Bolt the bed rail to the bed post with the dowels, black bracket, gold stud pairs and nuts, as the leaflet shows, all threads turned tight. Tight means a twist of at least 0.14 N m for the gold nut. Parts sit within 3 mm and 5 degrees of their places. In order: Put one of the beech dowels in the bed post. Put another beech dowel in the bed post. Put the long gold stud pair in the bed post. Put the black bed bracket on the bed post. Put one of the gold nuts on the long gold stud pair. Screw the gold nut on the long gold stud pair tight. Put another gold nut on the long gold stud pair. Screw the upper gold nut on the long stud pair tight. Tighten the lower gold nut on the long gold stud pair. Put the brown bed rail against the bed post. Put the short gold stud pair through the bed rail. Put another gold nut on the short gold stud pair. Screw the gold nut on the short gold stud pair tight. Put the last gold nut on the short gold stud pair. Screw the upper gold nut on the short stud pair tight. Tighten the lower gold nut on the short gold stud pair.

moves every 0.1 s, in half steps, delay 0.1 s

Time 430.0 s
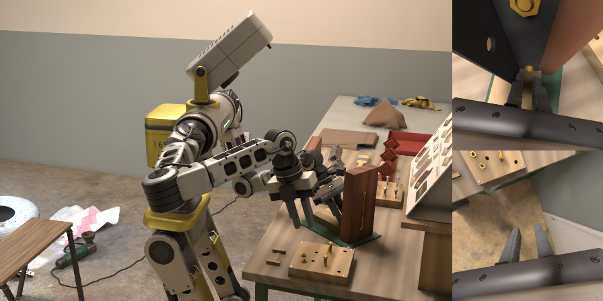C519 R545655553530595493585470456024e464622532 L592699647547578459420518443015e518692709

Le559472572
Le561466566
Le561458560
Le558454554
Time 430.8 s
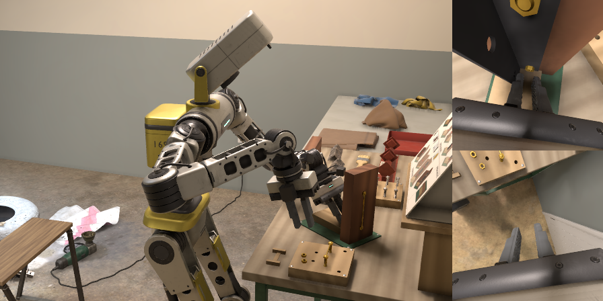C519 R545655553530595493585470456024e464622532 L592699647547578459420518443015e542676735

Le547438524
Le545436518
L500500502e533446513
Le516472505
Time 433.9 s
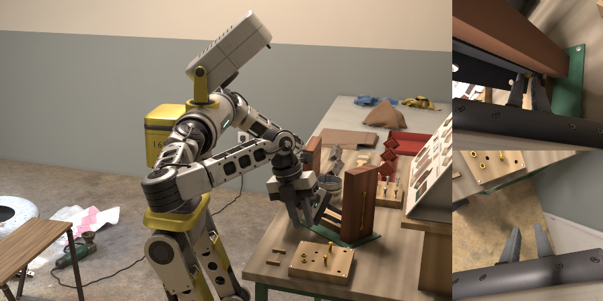C519 R545655553530595493585470456024e464622532 L594698645589545489454583468017e556664721

L500502498472500541500
L500504498472500539500
L502504500483500525500
L504504500494500508490
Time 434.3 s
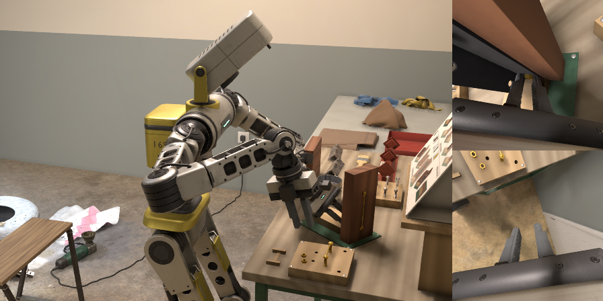C519 R545655553530595493585470456024e464622532 L594698644574564479435561454016e556663727

L504504500498500502500
hold
hold
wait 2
L506504502525500465500e503502470
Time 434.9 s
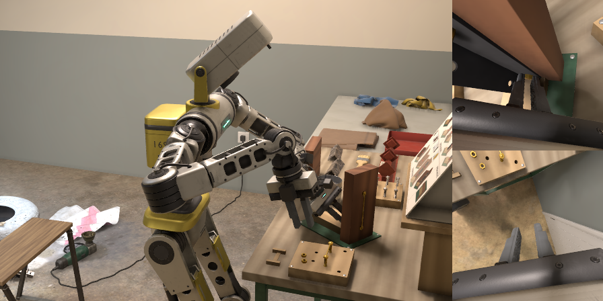C519 R545655553530595493585470456024e464622532 L594698644573565478434559453012e556662729

L506502504545500436500
L506502502536500450500
L506502502515502481500
L504504500504502496500
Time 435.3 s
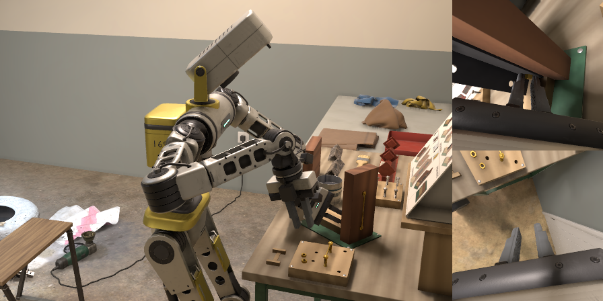C519 R545655553530595493585470456024e464621532 L594698644589544490455584468012e556664721

hold
hold
hold
hold
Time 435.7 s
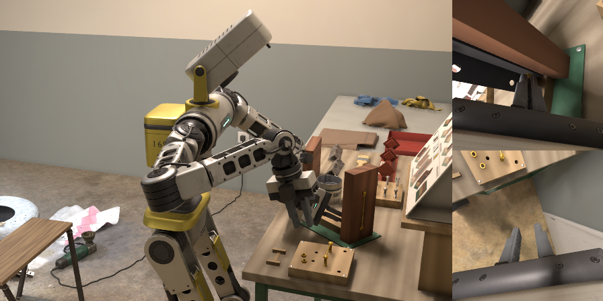C519 R545655553530595493585470456024e464621532 L593698644590542489457585469004e556664721

hold
L502502500500500500500
hold
hold
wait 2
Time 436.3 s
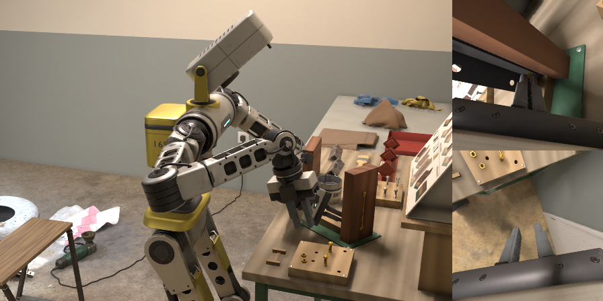C519 R545655553530595493585470456024e464621532 L593697644590541489457585469003e556664721

L500500500
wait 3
L500502500500500500513
hold
hold
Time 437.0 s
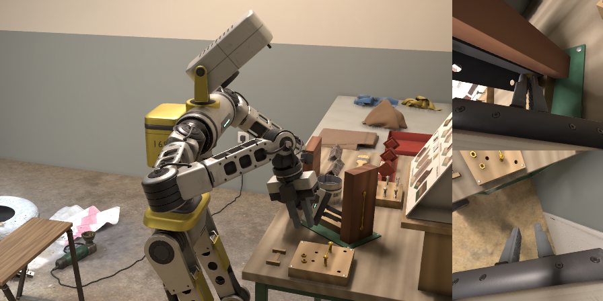C519 R545655553530595493585470456024e464621532 L593697645590542489457585469016e556664721

hold
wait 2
L506506498489500520500
L510510496476500541500
L508510498468500549500
